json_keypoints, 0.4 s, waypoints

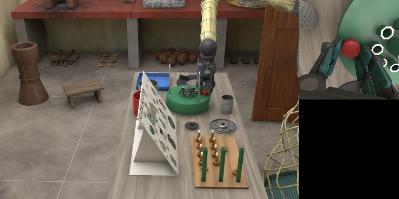R 569 -227 88, 0 0 -100, 84 -55 0, 39. Camera 1159 1412 943, -16 -87 -47, -98 19 -2
{"arm": {"points": [568.9, -227.0, 207.9, 544.2, -211.0, 87.9, 593.5, -243.5, 87.9]}}

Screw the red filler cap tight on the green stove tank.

{"arm": {"points": [568.1, -227.7, 207.3, 559.7, -222.4, 87.3, 576.4, -233.4, 87.3]}}
